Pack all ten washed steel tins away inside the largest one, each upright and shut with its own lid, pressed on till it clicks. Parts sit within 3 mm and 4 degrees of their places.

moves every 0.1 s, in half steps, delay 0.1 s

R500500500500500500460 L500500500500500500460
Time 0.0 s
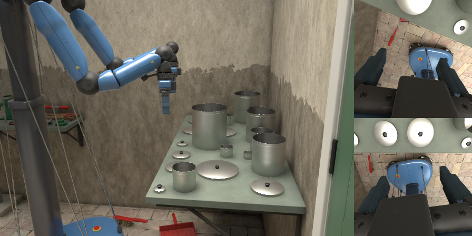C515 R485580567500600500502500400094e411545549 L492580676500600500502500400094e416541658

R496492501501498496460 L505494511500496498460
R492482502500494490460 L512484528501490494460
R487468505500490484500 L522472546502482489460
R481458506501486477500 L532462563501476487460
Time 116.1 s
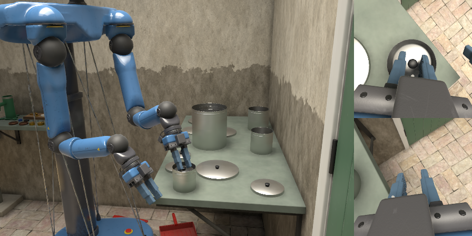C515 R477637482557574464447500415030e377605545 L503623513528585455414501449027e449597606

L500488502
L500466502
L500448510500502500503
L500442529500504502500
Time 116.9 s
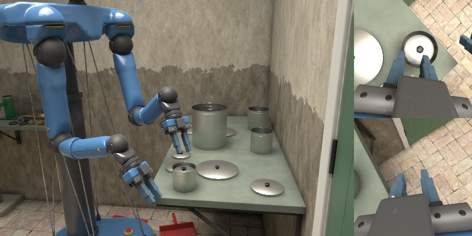C515 R477637481557574464447500415030e377605545 L502610525524586455411500455030e449598610

L495516608507518503500
L494518606507518503500
L494518606507516503500
L495516608507516503500
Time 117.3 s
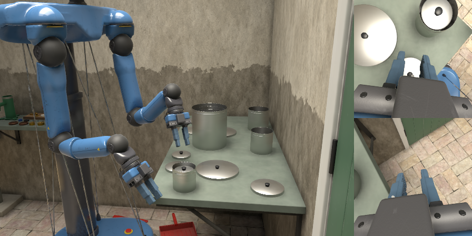C515 R477636482557574464447500415030e377605545 L502613548516588455406500466030e444602624

L495516608507518503500
L495518608507518503500
L496524605506516501500
L497534599506516501500
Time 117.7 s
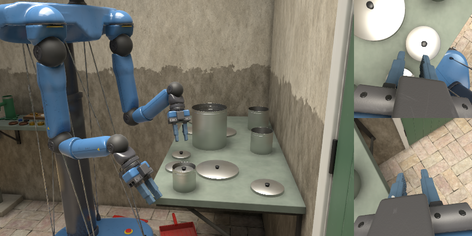C515 R477636482557574464447500415030e377605545 L501616569510590457403500477030e437604634

L496540575504512501500
L497544544502506502500
L498534521
L499516506
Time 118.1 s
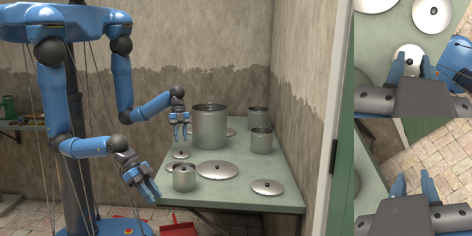C515 R477636482557574464447500415030e377605545 L500624588505591459401500488030e430605638

L500504502502500500500
hold
hold
L500514500
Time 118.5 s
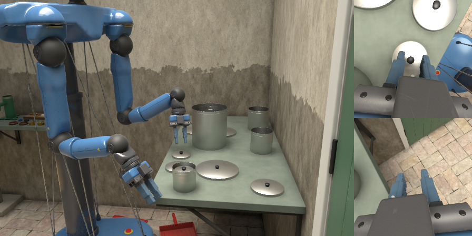C515 R477637482557574464447500415030e377605545 L500627589505591460401500488030e429605639

L500532500
L500542502
L500546502
L500540502
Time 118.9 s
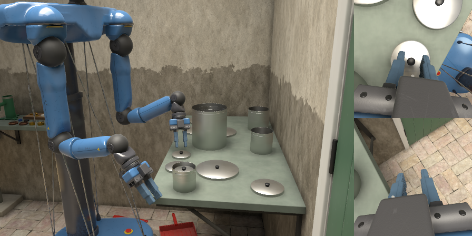C515 R477636482557574464447500415030e377605545 L500631589505591460401500488030e427605640

L500528500
hold
L498504500
hold
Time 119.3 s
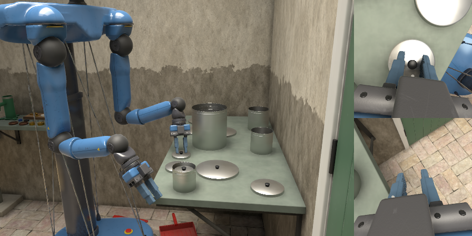C515 R477636482557574464447500415030e377605545 L501639589505591460401500488030e425605640

L500500500500500500470
hold
hold
hold
hold
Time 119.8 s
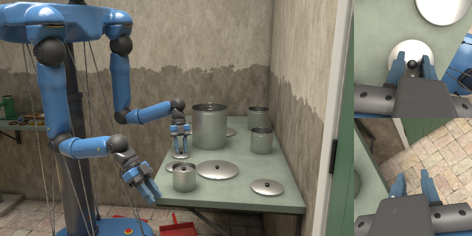C515 R477636482557574464447500415030e377605545 L500639589505591460401500488030e425605640

hold
hold
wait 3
L500476498
L500452492
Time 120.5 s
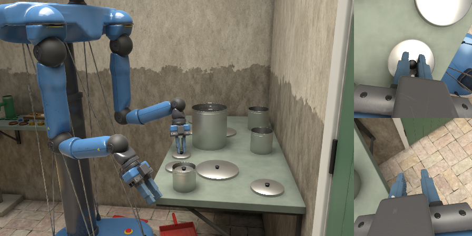C515 R477636482557574464447500415030e377605545 L501639589505591460401500488016e425605640

L501438467500496500500
L503434440500490500500
L503444420500486500500
L504458405500486500500
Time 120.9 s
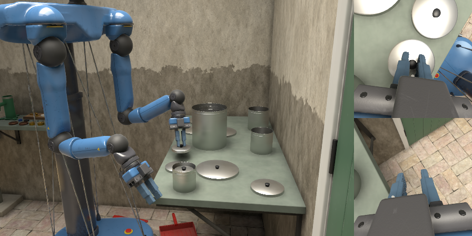C515 R477636482557574464447500415030e377605545 L501627582507592460401500484016e431605638

L504468399500486500500
L504470399498484500500
L503470399498484500500
L503470399498484500500
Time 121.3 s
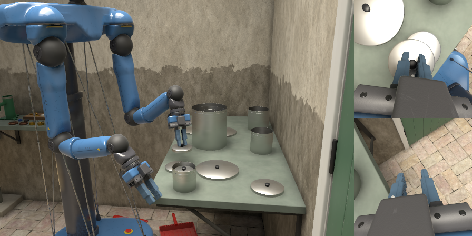C515 R477637482557574464447500416030e377605545 L502619560511592462404500473016e442603628

L503470399498484500500
L504470397500484500500
L504472399500484500500
L503474399498484498500
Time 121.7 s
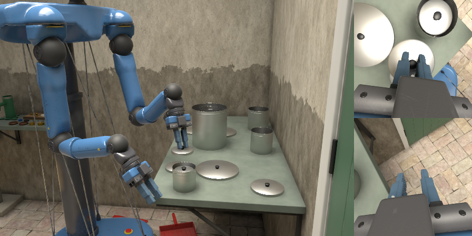C515 R477636482557574464447500416030e377605545 L502613541515592463407500462016e450599613

L502482405498486498500
L502496418500488500500
L502514444500490500500
L502526471
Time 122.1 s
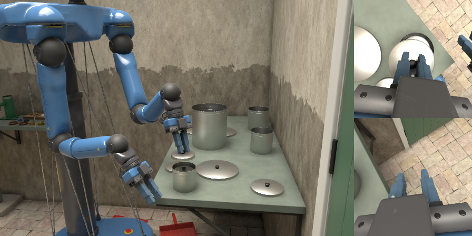C515 R477637481557574464447500416030e377605545 L502609517520592465413500451016e454592598

L502520491
hold
L500500502
hold
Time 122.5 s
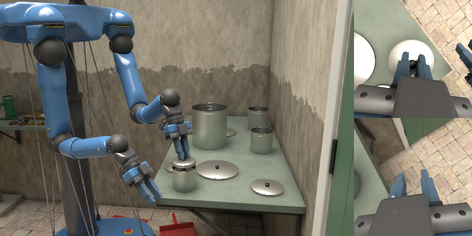C515 R477636482557574464447500415030e377605545 L503613513521591465414500449016e454591597

L500502500
L500512502
L501522504
L500522502
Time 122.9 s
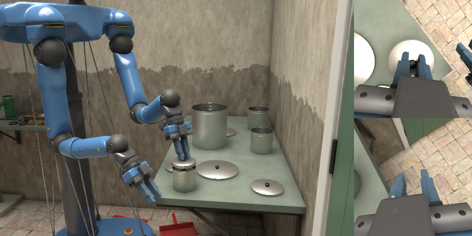C515 R477637481557574464447500415030e377605545 L503614513521591465414500449016e454591597

L500518502
L500514500
L500512500
L498514500
